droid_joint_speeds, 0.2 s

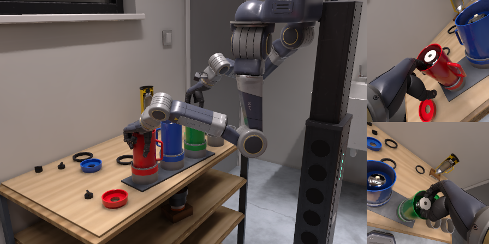R joints 11 47 -80 106 11 -105 80, 419 16 220, 0 0 -100, 99 -11 0, 31, tips 16 21 125, 24 67 125, 6 66 125, -10 43 56, -22 42 51. L joints 99 7 -59 106 40 -77 -49, 421 362 161, 16 0 -99, -96 21 -16, 54, tips 15 -12 125, 24 -81 126, 6 -82 126, -10 -40 66, -21 -39 60. Torso joints 670. Base. Camera -345 1141 615, 56 -77 -31, -81 -59 -1

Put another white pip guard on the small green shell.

[0.03, -0.01, -0.02, 0.01, -0.01, 0.01, 0.00, 0.83, 0.000, 0.000, 0.000, 0.000, 0.000, 0.000, 0.000, 0.000, 0.000, 0.000, 0.000, 0.000, 0.000, 0.000, 0.000, 0.00, 0.00, 0.00, 0.00, 0.00, 0.00, 0.00, 0.43, 0.000, 0.000, 0.000, 0.005, -0.007, -0.003, 0.000, 0.000, 0.000, 0.000, 0.000, 0.000, 0.000, 0.000, 0.000, 0.000, 0.000, 0.000, 0.00]
